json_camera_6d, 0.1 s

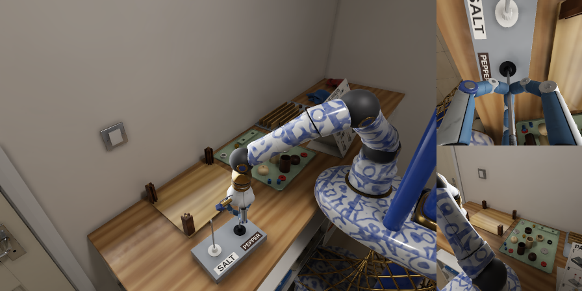R 75 245 876, 2 80 59, -18 -58 79, 1, tips 0 -9 131, 7 4 132, -7 4 132. Base. Camera 812, -6 -82 -56
{"arm": {"position": [0.075, 0.245, 0.876], "rotation": [-0.983, 0.126, -0.131, -0.180, -0.581, 0.794], "gripper": 0.001, "thumb": [0.000, -0.009, 0.131], "index": [0.007, 0.004, 0.132], "middle": [-0.007, 0.004, 0.132]}, "base": [0.000, 0.000, 0.000]}

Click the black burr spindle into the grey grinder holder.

{"arm": {"position": [0.076, 0.258, 0.884], "rotation": [-0.983, 0.130, -0.129, -0.181, -0.582, 0.793], "gripper": 0.012, "thumb": [0.000, 0.008, 0.117], "index": [-0.014, -0.010, 0.109], "middle": [0.015, -0.009, 0.109]}, "base": [0.000, 0.000, 0.000]}
